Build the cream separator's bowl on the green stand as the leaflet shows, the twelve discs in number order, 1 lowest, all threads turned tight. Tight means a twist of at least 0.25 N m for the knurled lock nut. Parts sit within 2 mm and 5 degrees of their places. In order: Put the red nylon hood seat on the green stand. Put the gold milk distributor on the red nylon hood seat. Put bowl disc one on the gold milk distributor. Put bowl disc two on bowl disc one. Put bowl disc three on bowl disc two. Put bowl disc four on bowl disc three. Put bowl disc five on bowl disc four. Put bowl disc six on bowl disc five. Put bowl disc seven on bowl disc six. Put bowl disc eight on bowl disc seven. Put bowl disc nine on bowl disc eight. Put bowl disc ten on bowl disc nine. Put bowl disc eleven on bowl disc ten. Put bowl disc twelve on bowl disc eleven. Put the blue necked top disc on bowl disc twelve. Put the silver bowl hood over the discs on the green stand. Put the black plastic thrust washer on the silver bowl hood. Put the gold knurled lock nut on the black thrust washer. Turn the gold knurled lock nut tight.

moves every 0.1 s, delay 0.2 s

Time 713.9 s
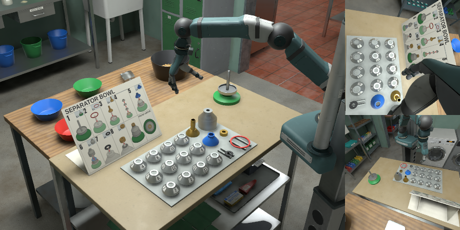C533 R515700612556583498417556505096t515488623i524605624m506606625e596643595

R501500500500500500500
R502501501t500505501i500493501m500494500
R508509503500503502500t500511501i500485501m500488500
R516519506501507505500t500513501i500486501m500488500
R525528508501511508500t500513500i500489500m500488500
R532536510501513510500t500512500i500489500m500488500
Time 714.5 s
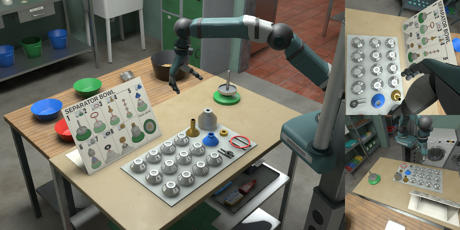C533 R516702612556583497417556506091t515493624i524598626m506601625e598642595

R535541512501514511500t500513500i500489500m500488500
R536542512501514511500t500513500i500489500m500488500
R536542512501515511500t500511500i500488500m500488500
R536542512501515511500t500510500i500488500m500488500
R535542513501515511500t500509500i500487500m500488500
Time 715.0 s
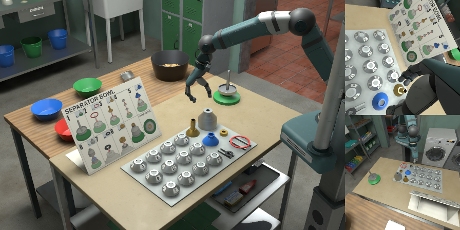C533 R533724618536592487413539530049t515514624i524578626m506580625e618626594

R535542512501515511500t500509500i500489500m500488500
R535542512501515511500t500510500i500494500m500495500
R535542513501515511500t500509500i500496500m500494500
R535542513500515511500t500504500
R534541512500515511500t500499500m500499500
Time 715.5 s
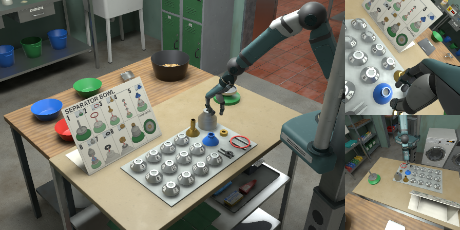C533 R551747623512598481419520555020t515528625i524562626m506565626e623624597

R534540511501515511500t500506498i499496498m500496498
R532537511501514510500t500502500i500500499m500499500
R525529510501511508500i500501500
R518520507501508506500
R510510504
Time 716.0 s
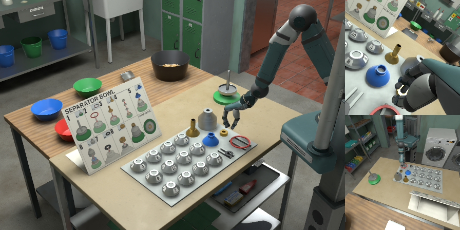C533 R566766628490598481433507574010t515534624i523559625m506560625e617630605

R503503502
hold
hold
R500509502
R500518502500501500500
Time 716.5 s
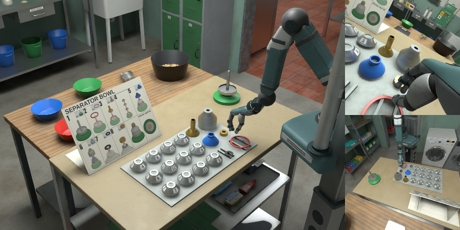C533 R570771630483597483438503578013t515533625i524561625m506561626e613634610

R499521502
R499517501
R501510500
hold
R499503501
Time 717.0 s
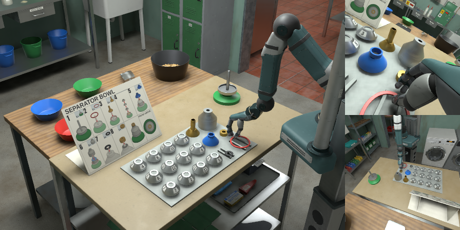C533 R570780630483597483438503579013t515533625i524561625m506561626e607640614

R498506502
hold
hold
hold
Rt500505500i500495500m500495500
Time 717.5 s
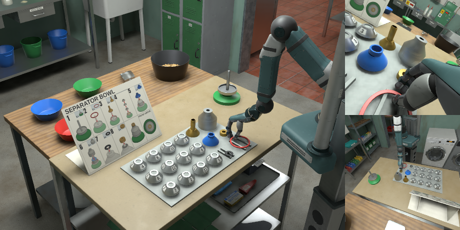C533 R570782631483597483438503579013t515533625i524561625m506561626e605643615

hold
Rt500505500i500494500m500494500
Rt500505500i500494500m500494500
Rt500505500i500494500m500494500
Rt500503499i499498499m500499499
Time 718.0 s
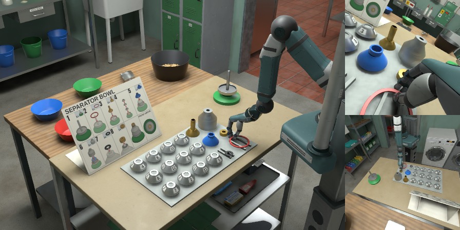C533 R570782631483597483438503579003t515537625i524555626m506555626e606643615

Rt501508497i499498498m500498497
R500501500t501512495i498497497m500496496
Ri499496498
Ri499494498m500494498
hold
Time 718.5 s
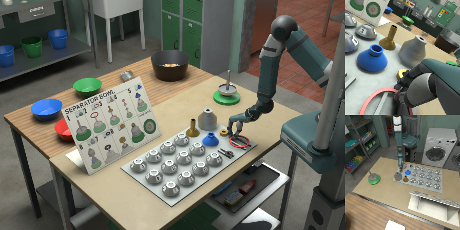C533 R570782631483597483438503579001t515539624i524555625m507555625e605643615

hold
R500499500
R500494500
R500490500
R501488500
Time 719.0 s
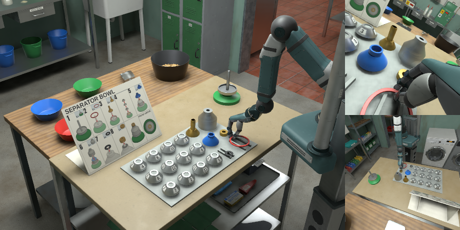C533 R570781631483597483438503579001t515539624i524554625m507554626e606642615

R500490500
R500494500
R500498500
hold
hold
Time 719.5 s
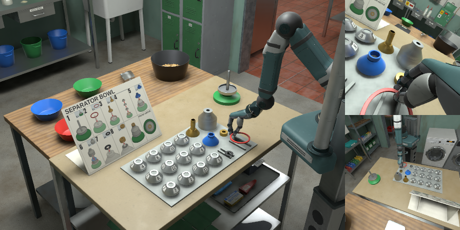C533 R570777631483597483439503579001t515539624i524554625m507554626e609638613

R501493510500503501500
R502485521500506501500
R502477532500509502500
R503472539500511503500
R504470544500512503500
R505470546500512503500
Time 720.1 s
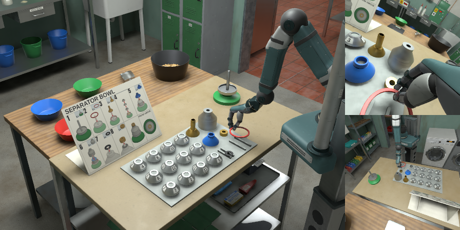C533 R570771639480597485445502583001t515539624i524554625m507554626e615635613

R505471547500512503500
R505473548500511503500
R504474549501511503500
R505476550501511503500
R505479551501510503500
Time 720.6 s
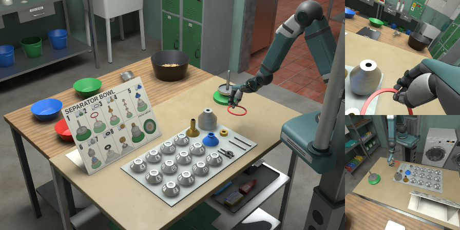C533 R572754666471595490466499594001t515539624i524554625m507554626e628627614

R505481551501510503500
R505482552501510504500
R505484553502510504500
R506486553502509504500
R506489553501509503500t502511497i499496499m499494497
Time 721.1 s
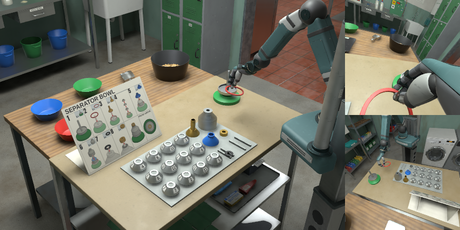C533 R573744690464593497483497598001t515539624i524554625m507554626e632628619

R505491554501509504500
R505492554502508504500
R505494553502507504500
R505496550502507504500
R505498541502506503500
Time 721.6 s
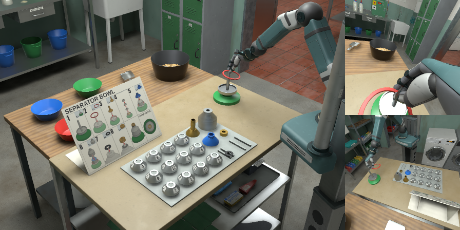C533 R575738722458590505501494600001t516539624i524555626m507554625e632637632

R504499529501504502500
R502499514
hold
hold
R501500500
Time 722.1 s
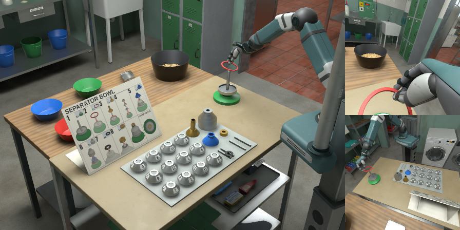C533 R577737737455589510508493599001t516539625i524555626m507554625e632643638

R501502501
R501512502501501502500
R501525503502503504500
R501539503502503504500
R501548502502503504500
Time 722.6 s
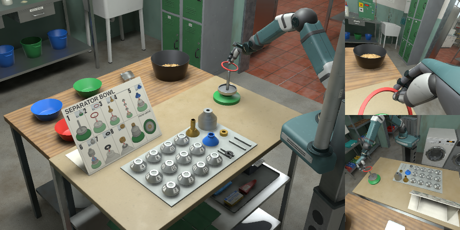C533 R577740738453588511510492599001t516539625i524555626m507554625e631646640

R500549499
R500544497501500501500
R500532497
R501520498
R502510498
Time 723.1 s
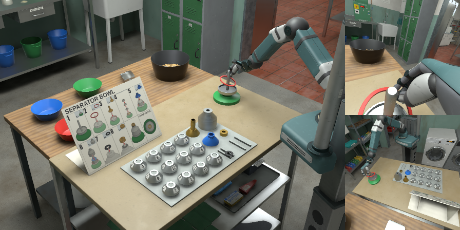C533 R577763738450585515513490599001t516539625i524555626m507554625e627659648

R504503498
hold
hold
Rt500510496i498494498m499495498
hold
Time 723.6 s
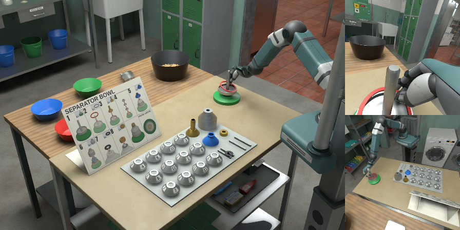C533 R578767737450585515513490599001t516539625i524555626m507554625e627660649

R500500500t500508497i499496498m499497498
Rt500503499i500499499m500499499
Rt500499500i501501500m501501500
Rt500497500i500503500m501503500
Rt500495500i500505500m500505500
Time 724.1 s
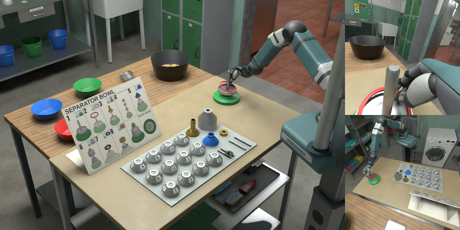C533 R578767737450585515513490599001t516538624i524555626m506554625e627660649

Rt500495500i500506500m500507500
Ri500504500m500504500
Rt499499500i500501500m500502500
hold
hold
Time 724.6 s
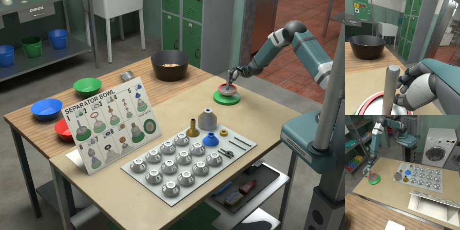C533 R578767737450585515513490599013t515533624i524561625m507561625e627660649

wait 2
R500488500t500490500i499509500m500510500
R500473500
R500458500t500492500m500508500
R500450499
R499446498
R498445496499499499500
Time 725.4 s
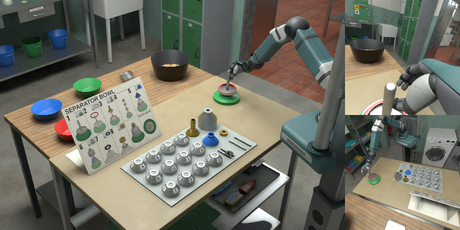C533 R578754737450585515513490599031t515524624i523569625m507570625e630650643

R496444494499498499500
R495445492500497498500
R492447488500496498500
R488452481500494497500
R482469471500491495500
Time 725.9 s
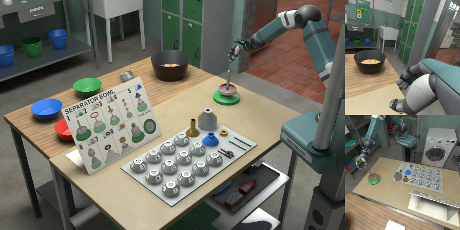C533 R576725734451586513510490599032t515523624i523570626m507571625e634635630

R477489462500488493500
R473509458500486492500
R473521458501486492500
R473526457501485492500
R473526457501485493500
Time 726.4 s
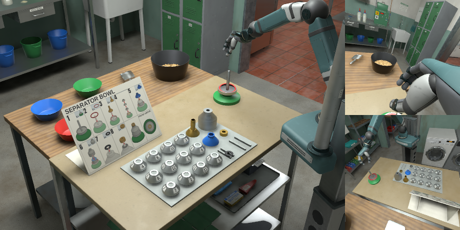C533 R567716719458591506492490599032t515523624i523570626m507571625e634629621

R473525456501485493500
R473524456501485493500
R473524456501484493500
R473524456502484493500
R473523455502484493500
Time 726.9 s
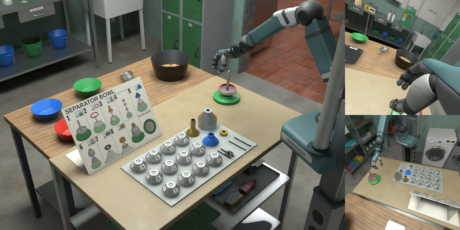C533 R553731693472596498461490592032t515523624i523570626m507571625e626630617

R473524454502483493500
R472523455502483493500
R472523454502483494500
R473523454503483494500
R473523454503482494500
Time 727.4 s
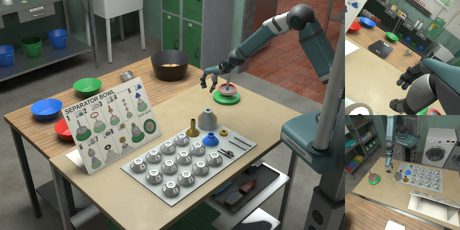C533 R539744670486599496434494574032t515523624i523570626m507571625e616633613

R473523455503483494500
R475522457503484495500
R480517465502487496500
R486512475501491497500
R493506486501495499500
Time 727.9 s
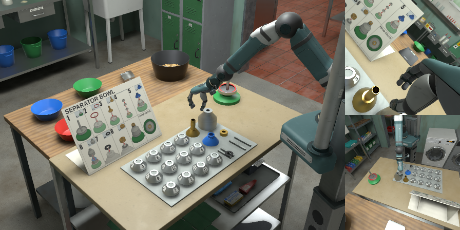C533 R526756648498600499413499550032t515523624i523570626m507571625e605639608

hold
R499499498
hold
hold
hold
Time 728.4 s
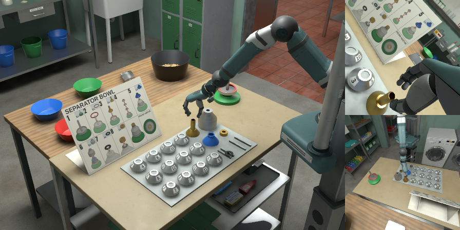C533 R523758643500600500410500544032t515523624i523570626m507571625e604640607

R501511500
R501521501
R500524501
R500519501
R501511500
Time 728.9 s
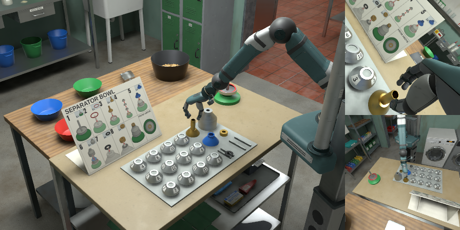C533 R523764643500600500410500544032t515523624i523570626m507571625e600644609

R500504500
R500501500
hold
hold
hold
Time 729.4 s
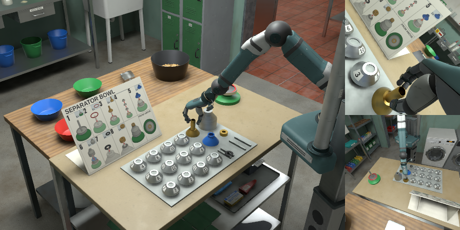C533 R523768643500600500410500544032t515523624i523570626m507571625e599646609

Rt500506500i500495500m500495500
hold
Rt500506500i500495500m500495500
Rt500505500i500494500m500495500
Rt500504500i500495500m500495500
Rt500504500i500494500m500495500
Rt500504499i500498499m500499499
